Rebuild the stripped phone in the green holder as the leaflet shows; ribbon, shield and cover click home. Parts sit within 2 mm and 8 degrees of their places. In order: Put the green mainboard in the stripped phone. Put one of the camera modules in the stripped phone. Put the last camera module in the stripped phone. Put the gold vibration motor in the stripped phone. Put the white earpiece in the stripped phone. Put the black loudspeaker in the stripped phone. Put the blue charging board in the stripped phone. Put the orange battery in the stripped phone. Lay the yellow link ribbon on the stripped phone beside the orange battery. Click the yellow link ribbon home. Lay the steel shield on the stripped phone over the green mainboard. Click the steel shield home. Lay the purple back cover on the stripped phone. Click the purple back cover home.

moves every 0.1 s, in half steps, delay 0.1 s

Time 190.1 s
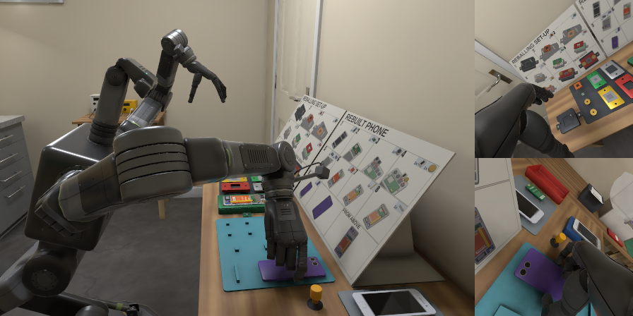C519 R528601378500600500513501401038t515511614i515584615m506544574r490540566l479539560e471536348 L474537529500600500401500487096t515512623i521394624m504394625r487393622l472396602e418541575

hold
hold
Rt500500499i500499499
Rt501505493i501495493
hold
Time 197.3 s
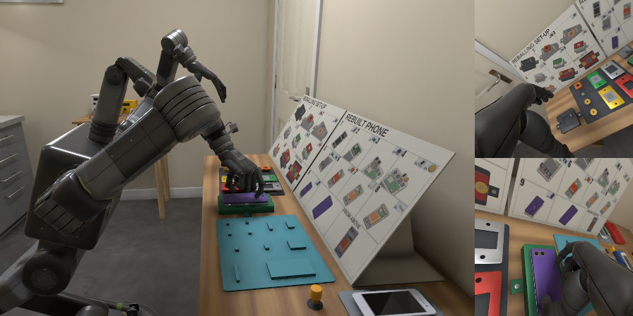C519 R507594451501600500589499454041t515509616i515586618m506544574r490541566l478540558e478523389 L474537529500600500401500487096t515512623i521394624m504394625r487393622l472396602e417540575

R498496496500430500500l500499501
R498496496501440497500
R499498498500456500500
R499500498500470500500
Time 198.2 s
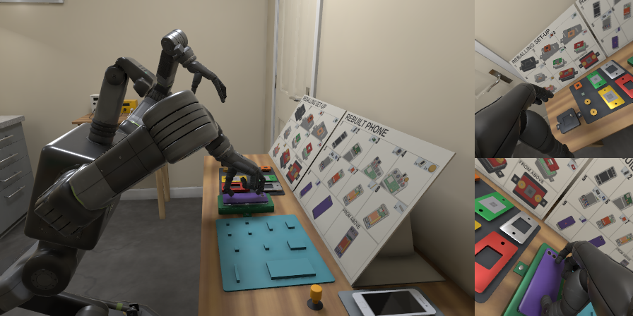C519 R507594451502600500600498509041t515509616i515586618m506544574r490541566l478539559e478527371 L474537529500600500401500487096t515512623i521394624m504394625r487393622l472396602e417540575

R499504498
R499508498
R499510498501498502500
R499508498
R499510498
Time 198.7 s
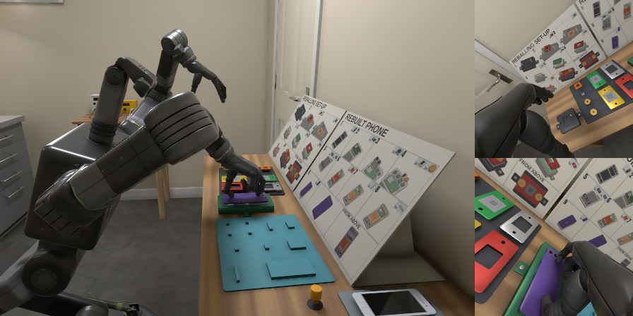C519 R507595451501600500600499509041t515509616i515586618m506544574r490541566l478539559e478528371 L474537529500600500401500487096t515512623i521394624m504394625r487393622l472396602e417540575

R499514498i499499500
R498518496
R498522496
R500526496t502499501i500499500
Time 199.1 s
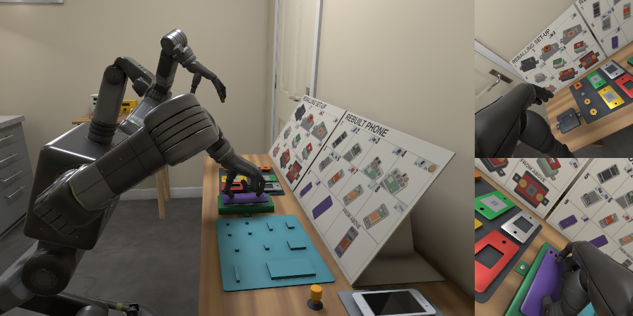C519 R507596451501600501600499509041t514509616i515585617m506544574r490541566l478539559e478528371 L473537529500600500401500487096t515512623i521394624m504394625r487393622l472396602e417540575

R501498497
Rt503499502i501499501
hold
hold
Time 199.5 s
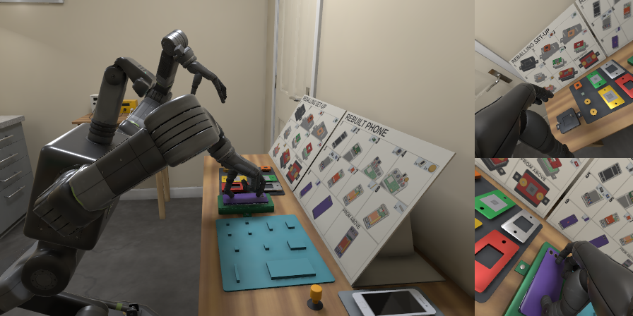C519 R507596451500600500600500509041t515508617i515585617m506544574r490541566l478539559e479529371 L474537529499600500401499487096t515512623i521394624m504394625r487393622l472396602e418541575

hold
hold
R498498496
R498492496
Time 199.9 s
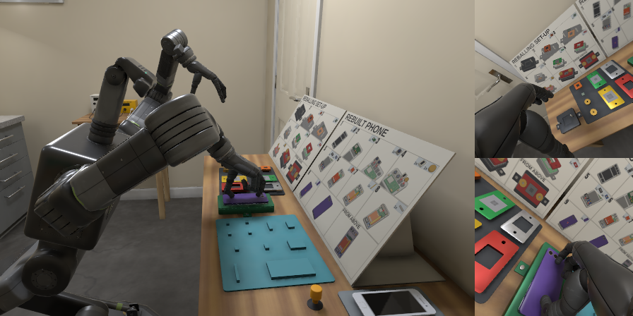C519 R507595451501600500600499509041t515509617i515585618m506544574r490541566l478539559e478528371 L474537529500600500401500487096t515512623i521394624m504394625r487393622l472396602e418540575

R498486496
R497482499t500500499
R497486499t499500499
hold
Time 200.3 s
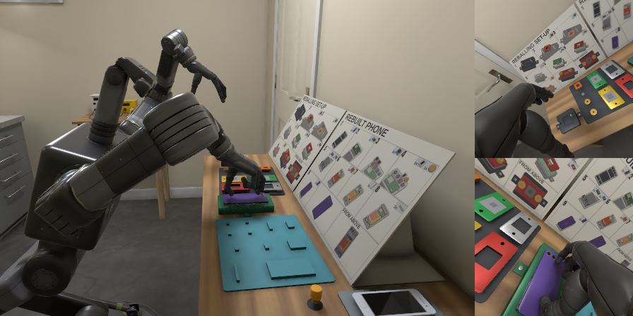C519 R507593451501600500600499509041t516508617i515585618m506544574r490541566l478539559e478528370 L474537529500600500401500487096t515512623i521394624m504394625r487393622l472396602e417540575

Rt499500500
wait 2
R499484498t500497505i500506507
R498470496t498492507
R495448491t500492507i500507506
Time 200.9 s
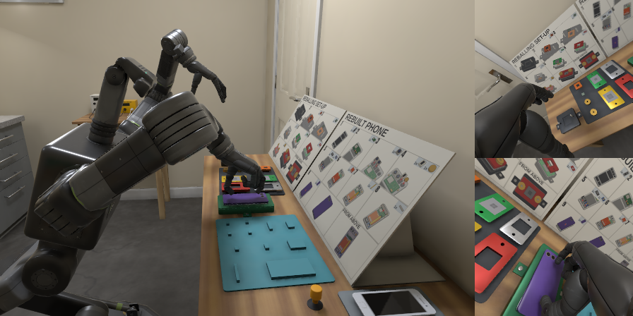C519 R507592451501600500600499509042t515508618i515586620m506544574r490541566l478539559e477527370 L474537529500600500401500487096t515512623i521394624m504394625r487393622l472396602e417540575

R488436482t501495503i500504501
R475426463t503498501
R462430443t501499500i500501500e476504443
R453436427t499499500e481526428
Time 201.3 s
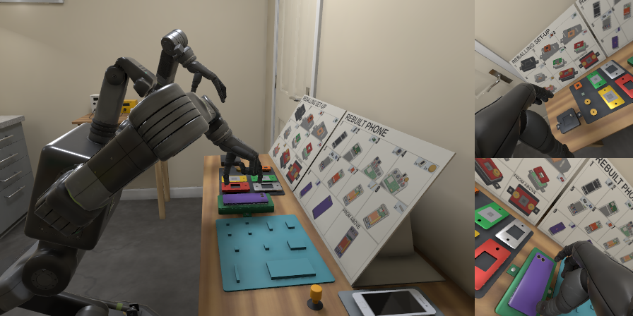C519 R505581448501600500600499509054t516500624i515594625m506544574r490541566l478539559e473524366 L474537529500600500401500487096t515512623i521394624m504394625r487393622l472396602e417540575

R452448421e476528427
R456458428499500503500e473520437
R460462440e479522450
R469470455e488520466
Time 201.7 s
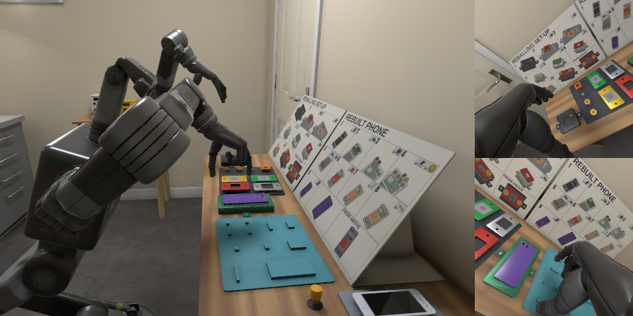C519 R496570433501600501600499509055t515499624i515594625m506544574r490541566l478539559e468528351 L474537529500600500401500487096t515512623i521394624m504394625r487393622l472396602e417540575

R480482468
R491490484
R494496494
hold
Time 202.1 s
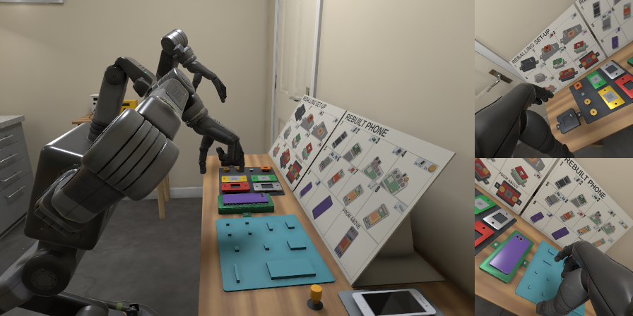C519 R492565426500600500600500509055t515499624i515594625m506544574r490541566l478539559e466531345 L474537529500600500401500487096t515512623i521394624m504394625r487393622l472396602e417540575

hold
hold
hold
hold
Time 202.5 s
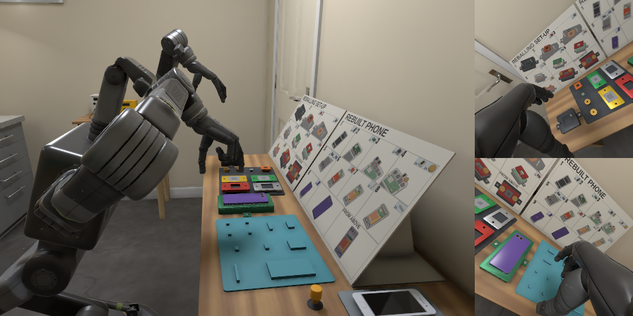C519 R492565426500600500600500509055t515499624i515594625m506544574r490541566l478539559e465531345 L474537529500600500401500487096t515512623i521394624m504394625r487393622l472396602e417540575

hold
hold
hold
hold
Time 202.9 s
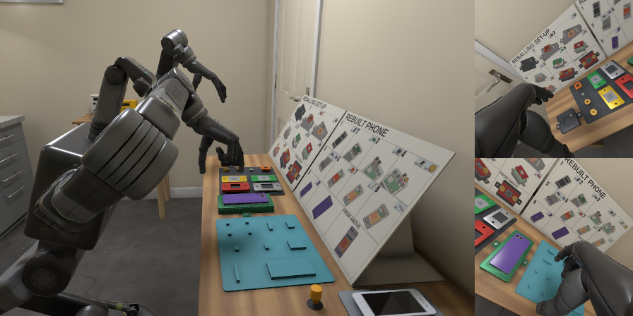C519 R492565426500600500600500509055t515499624i515594625m506544574r490541566l478539559e466531345 L474537529500600500401500487096t515512623i521394624m504394625r487393622l472396602e417540575

done
